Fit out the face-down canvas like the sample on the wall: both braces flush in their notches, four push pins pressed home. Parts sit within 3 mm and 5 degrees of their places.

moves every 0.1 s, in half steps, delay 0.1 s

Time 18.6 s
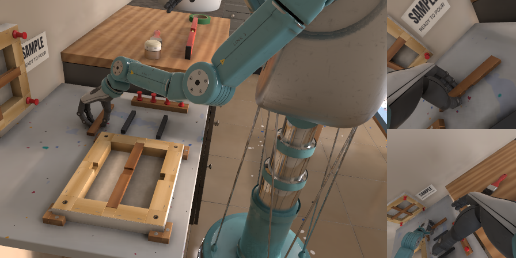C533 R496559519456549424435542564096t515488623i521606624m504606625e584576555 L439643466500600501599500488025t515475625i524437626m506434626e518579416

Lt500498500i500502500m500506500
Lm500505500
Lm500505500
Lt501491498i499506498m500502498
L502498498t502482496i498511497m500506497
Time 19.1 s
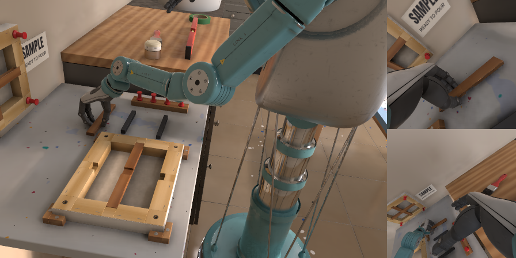C533 R496559519456549424435542564096t515488623i521606624m504606625e584576555 L439643466500600501599500489021t515475625i524439626m506439626e517579416

L502482498t503473492i498514495m499509495
L502456494500502500500t503473491i497514495m499511495
L505436488500508500500t503473491i497515495
L511440475504518502500
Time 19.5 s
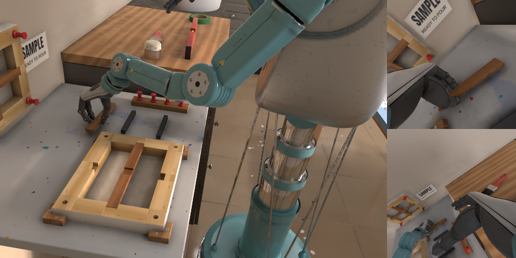C533 R495559519456549424435542564096t515488623i521606624m504606625e584576556 L439638465500600500599500488018t514473625i524440626m506439625e518579414

L514460461506528504500
L519480453506534506500
L519490453506536506500
L521494453508536506500
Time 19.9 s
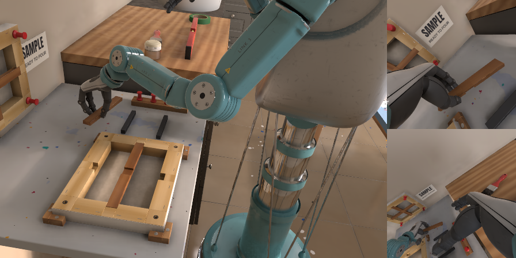C533 R496559519456549424435542564096t515488623i521606624m504606625e584576555 L442629458497600504595504470018t514473625i524440626m506439625e520580399

L519496451508536506500
L519498451508536504500
L519498451508536504500
L521498453508536504500
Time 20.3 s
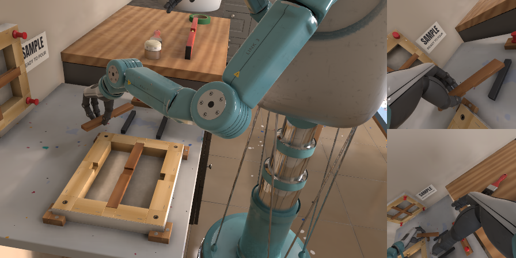C533 R496559519456549424435542564096t515488623i521606624m504606625e584576556 L446628448495599510584510446018t514473625i524440626m506439625e522576382

L521498451508534506500
L519498451508534506500
L519498451506536504500
L519498451506536504500
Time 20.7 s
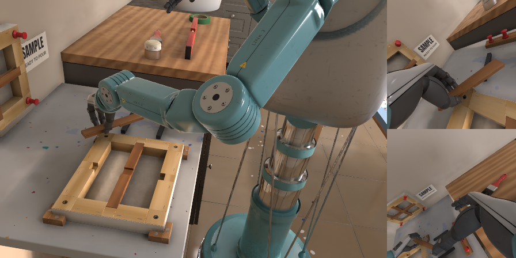C533 R496559519456549424435542564096t515488623i521606624m504606625e584576555 L451628438494598517567516428018t514473625i524440626m506439625e522566367

L519498451508536504500
L519496453508536506500
L519496453508536506500
L519496453508536506500
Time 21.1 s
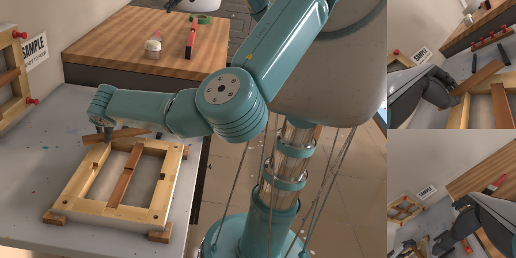C533 R496559519456549424435542564096t515488623i521606624m504606625e584576555 L455627428496597523546522414018t514473625i524440626m506439625e523561361

L519496453508536506500
L519498453506538506500
L519500453506538506500
L517502453506536506500
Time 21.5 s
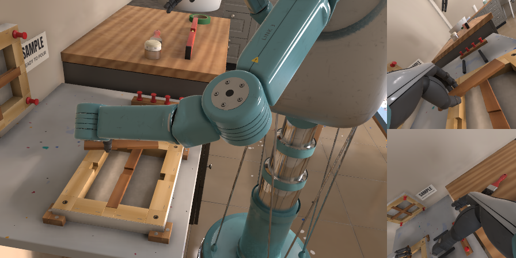C533 R496559519456549424435542564096t515488623i521606624m504606625e584576555 L459626418499596529520529406018t514473625i524440626m506439625e524562361

L517506453506532504500
L516510457506526504500
L514516467504520504500
L509516479
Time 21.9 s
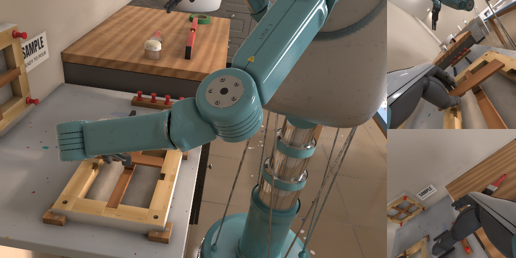C533 R496559519456549424435542564096t515488623i521606624m504606625e584576555 L463627409502594534497534406018t514473625i524440626m506439625e522562363

L504508492498504500500
hold
hold
L498504502500500496500
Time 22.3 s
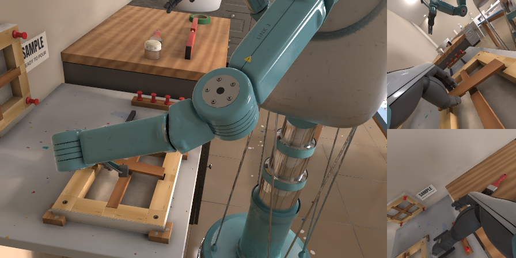C533 R496559519456549424435542564096t515488623i521606624m504606625e584576555 L465629406503594534492534406018t514473625i524440626m506439625e521563364

L498508506498502494500
L498510508498502494500
L498508506498500494500
L500510502
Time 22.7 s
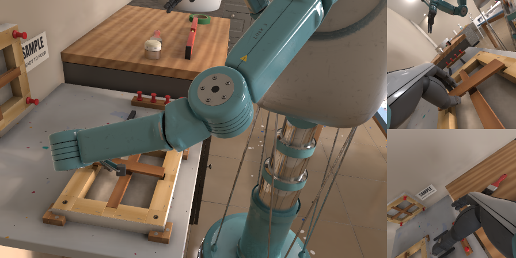C533 R496559519456549424436542564096t515488623i521606624m504606625e584576555 L464631407506594533492534406018t514473625i524440626m506439625e519563367

L500512500t505474491i497516493
L502510500
L502508500500500498500
L502506498500500496500
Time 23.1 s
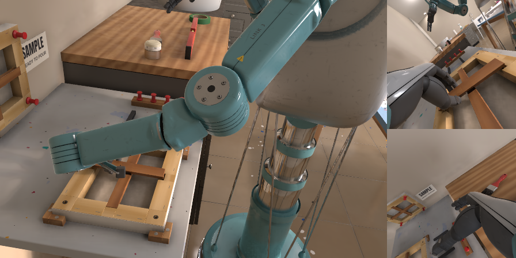C533 R496559519456549424435542564096t515488623i521606624m504606625e584576555 L465633407508594533493533406018t515473625i524441626m506439625e518564368

L500504498500500496500
L500502494496500496500
L500502494490500499500
L500502498480500501500
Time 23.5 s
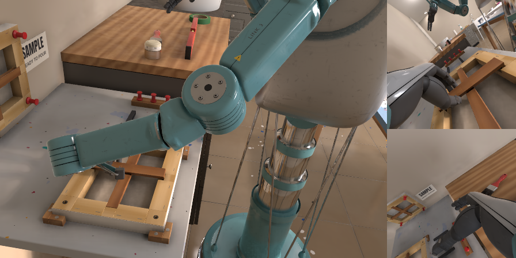C533 R496559519456549424436542564096t515488623i521606624m504606625e584576555 L465634407511594532494532406018t515473625i524441626m506439625e516564370

L500504504470500504500e508480469
L500508508464500504500
L501510510466500504500
L500508508478500503500
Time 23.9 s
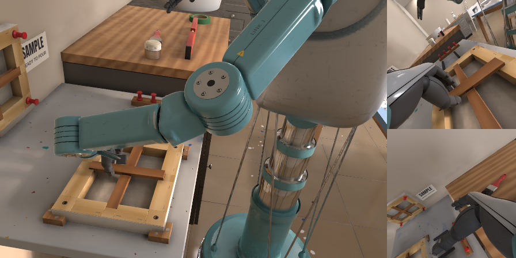C533 R496559519456549424435542564096t515488623i521606624m504606625e584576555 L465635406509599513493513401018t514473625i524441626m506439625e518561365

L500502502
hold
hold
hold
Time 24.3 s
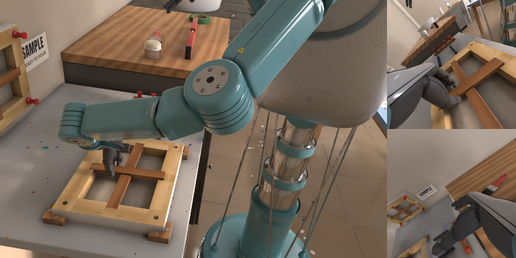C533 R496559519456549424435542564096t515488623i521606624m504606625e584576555 L465636407508600503493503400018t515473625i524441626m506439625e517560364

L500508502496500500500
L500514504492500500500t503480494i498512496m500508497
L500506504t501493499i499504499m500503499
L500500502496500500500t500501500i500499500m500499500
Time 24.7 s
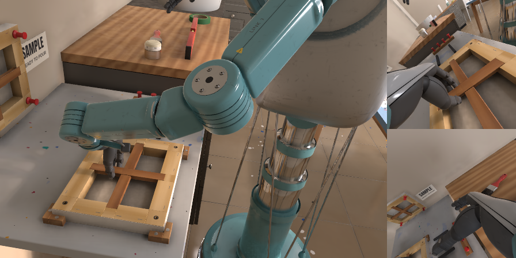C533 R496559519456549424435542564096t515488623i521606624m504606625e584576555 L465637407507600499493500400018t515474625i525441626m506440625e517560365

L500500502i500498500m500498500
Lt500501500i500498500m500498500
Lt500501500i500498500m500497500
Lt500504499i500493499m500494500
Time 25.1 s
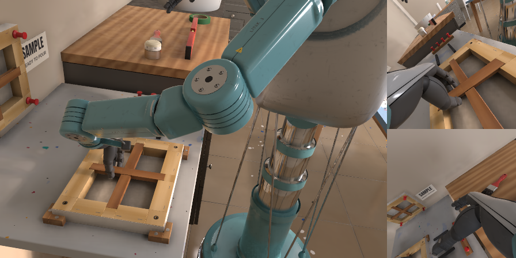C533 R496559519456549424436542564096t515488623i521606624m504606625e584576555 L465637407507600498493499400023t515476625i525438626m506437625e517560364

Lt501509499i499487499m500489500
Lt501506499i499489499
Lt500501500i500494500
Lt500498500
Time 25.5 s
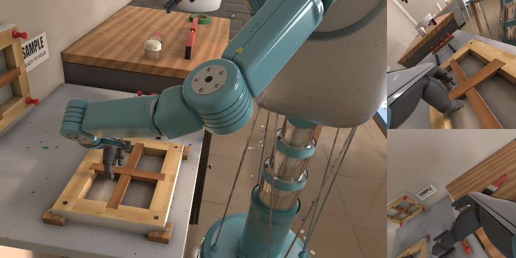C533 R496559519456549424435542564096t515488623i521606624m504606625e584576555 L465637407507600498493499400041t515483624i524427625m506427625e517560364

L500488500
L500470500
L507456512502502504500
L518452537502504508500
